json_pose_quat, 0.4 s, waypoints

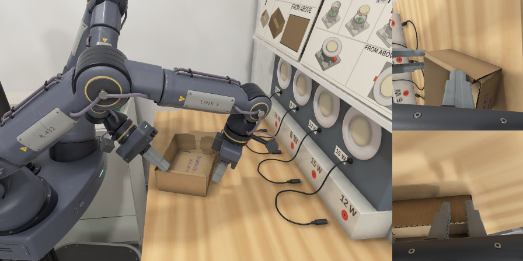R 550 -38 65, -31 4 -95, -14 -99 0, 20. L 406 -35 84, 73 -12 -68, -67 10 -74, 0. Base. Camera 538 -608 517, -7 87 -49, 100 7 -1
{"right": {"position": [0.550, -0.038, 0.065], "rotation": [0.011, -0.985, 0.071, 0.158], "gripper": 0.020}, "left": {"position": [0.406, -0.035, 0.084], "rotation": [0.258, -0.597, 0.694, -0.307], "gripper": 0.000}, "base": [0.000, 0.000, 0.000]}

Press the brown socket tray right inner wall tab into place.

{"right": {"position": [0.536, -0.036, 0.063], "rotation": [0.011, -0.985, 0.071, 0.157]}, "left": {"position": [0.407, -0.031, 0.066], "rotation": [0.251, -0.602, 0.700, -0.290]}, "base": [0.000, 0.000, 0.001]}
